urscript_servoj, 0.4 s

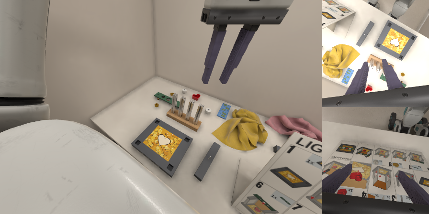R joints -14 112 28 117 -65 91 -145, 353 -366 217, 0 0 -100, 0 100 0, 128. L joints 142 17 -118 82 140 -91 89, 432 83 341, 0 0 -100, -59 81 0, 38. Torso joints 319. Base. Head 36 45. Camera 136 48 490, 57 42 -71, 59 -81 0
servoj([-0.2394, 1.9571, 0.4863, 2.0397, -1.1347, 1.5921, -2.5264]) # right
rq_move(0) # right
servoj([2.4856, 0.2968, -2.0530, 1.4345, 2.4379, -1.5958, 1.5531]) # left
rq_move(179) # left
set_torso([0.319])
set_base([0.000, 0.000, 0.0000])
set_head([0.6290, 0.7864])

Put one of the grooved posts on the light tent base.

servoj([-0.2395, 1.9583, 0.4867, 2.0395, -1.1343, 1.5927, -2.5261]) # right
servoj([2.3836, 0.4460, -2.1419, 1.5216, 2.2927, -1.4931, 1.8538]) # left
set_head([0.6261, 0.7855])
